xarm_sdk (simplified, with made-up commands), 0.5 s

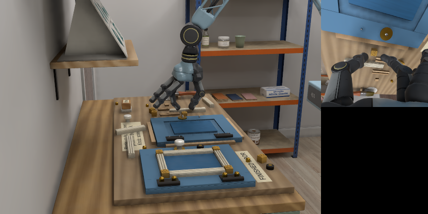R 642 -139 70, 8 -5 -99, 96 27 7, 34, tips 0 -30 176, 30 125 157, 0 27 178, -30 124 157. Base. Camera 743 1292 507, 0 -95 -30, -100 1 -1
arm.set_servo_cartesian([642.3, -139.4, 69.9, 176.1, 4.3, 105.2])
arm.set_gripper_position(188)
arm.move_thumb(0.0, -29.6, 175.9)
arm.move_index(30.3, 124.6, 156.7)
arm.move_middle(0.0, 27.4, 178.2)
arm.move_ring(-30.3, 124.4, 156.9)
base.move(0.0, 0.0, 0.0)

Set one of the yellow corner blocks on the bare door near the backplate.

arm.set_servo_cartesian([643.4, -138.1, 50.4, 175.8, 12.4, 96.7])
arm.set_gripper_position(190)
arm.move_thumb(0.0, -29.8, 175.9)
arm.move_index(30.3, 124.9, 156.4)
arm.move_middle(0.0, 27.9, 178.1)
arm.move_ring(-30.3, 124.7, 156.6)
base.move(-0.1, 0.0, 0.0)
